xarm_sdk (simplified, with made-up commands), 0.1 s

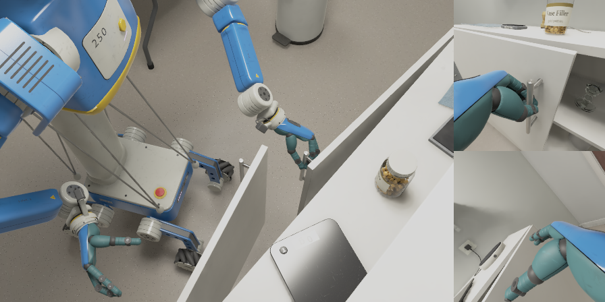R 277 -432 876, 100 -4 -5, -4 -100 -3, 96, tips 15 -12 123, 21 106 124, 4 106 125. L 600 -22 753, 29 -61 -74, -90 -43 0, 0, tips 16 -44 123, 22 -54 124, 5 -62 125. Base. Camera 628 -607 1927, -18 43 -88, 96 29 -6
right.set_servo_cartesian([277.3, -432.2, 876.4, -152.4, -86.8, -29.7])
right.set_gripper_position(850)
right.move_thumb(15.0, -12.0, 123.1)
right.move_index(21.2, 105.6, 124.3)
right.move_middle(4.0, 106.3, 125.3)
left.set_servo_cartesian([599.8, -21.7, 753.3, -179.8, -42.6, -64.9])
left.set_gripper_position(0)
left.move_thumb(16.2, -44.0, 123.1)
left.move_index(22.0, -54.0, 123.6)
left.move_middle(4.5, -62.4, 124.9)
base.move(0.0, 0.0, 0.0)

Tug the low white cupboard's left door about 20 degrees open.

right.set_servo_cartesian([276.8, -431.3, 877.0, -153.2, -86.9, -28.9])
left.set_servo_cartesian([565.9, 4.8, 754.3, -180.2, -42.8, -68.4])
left.move_thumb(17.8, -68.1, 111.2)
left.move_index(20.3, -43.3, 118.9)
left.move_middle(4.7, -50.3, 120.2)
base.move(-0.2, 0.2, 0.0)
